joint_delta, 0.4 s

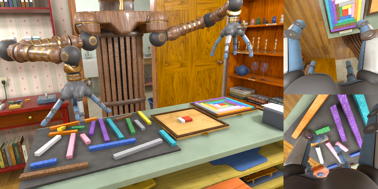R joints 70 87 -95 119 85 -87 40, 574 -359 76, 0 -1 -100, 98 18 0, 42, tips 0 -31 179, 140 0 162, 0 31 179, -145 0 159. L joints 97 103 -76 117 108 -96 148, 465 553 297, 0 0 -100, 57 -82 0, 195, tips 0 110 179, 110 0 179, 0 -110 179, -110 0 179. Torso joints 313. Camera 1461 -349 418, -91 30 -27, 32 95 -4

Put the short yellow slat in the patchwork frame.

R533503497511500503327487t500504500i506500495m500495500r499500499
